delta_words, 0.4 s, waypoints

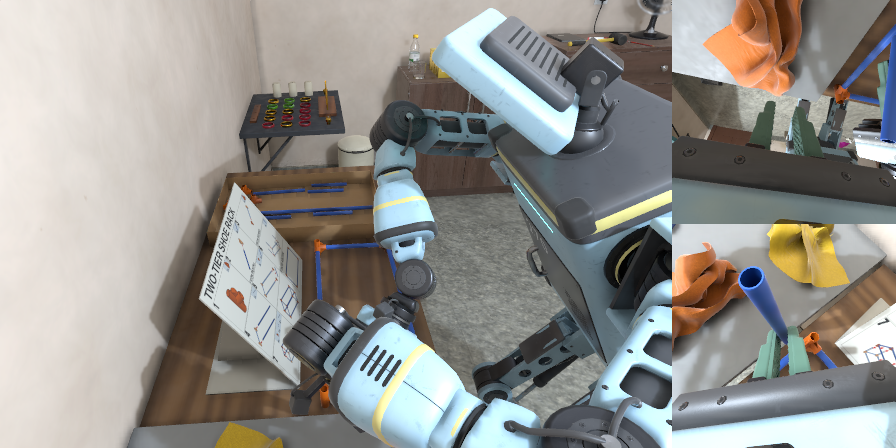R 15 666 498, -55 67 -50, -83 -34 45, 11. L 67 600 381, 49 87 3, -4 0 100, 22. Base. Camera 770, -2 55 83, 100 3 0

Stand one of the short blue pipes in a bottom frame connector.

R left 25 down 3 away 11 tipaway 0 close 10 L right 0 B500500500
